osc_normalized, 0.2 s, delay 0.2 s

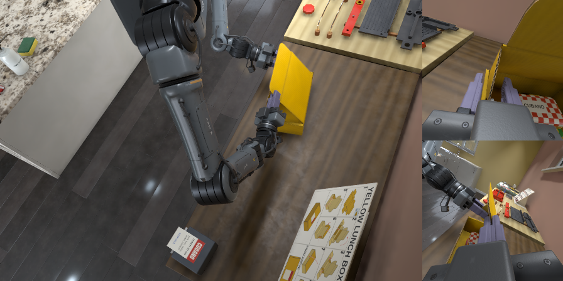R 269 -66 1030, 25 97 0, 78 -20 59, 2. L 332 150 937, 93 -24 -28, -25 -97 1, 35. Base. Camera 230 -734 2015, -17 45 -88, 98 3 -17

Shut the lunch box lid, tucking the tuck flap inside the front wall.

[-0.027, 0.007, -0.027, -0.044, -0.162, 0.000, 1.00, -0.095, 0.080, 0.049, 0.104, 0.053, -0.098, -0.45, 0.000, 0.000, 0.000]
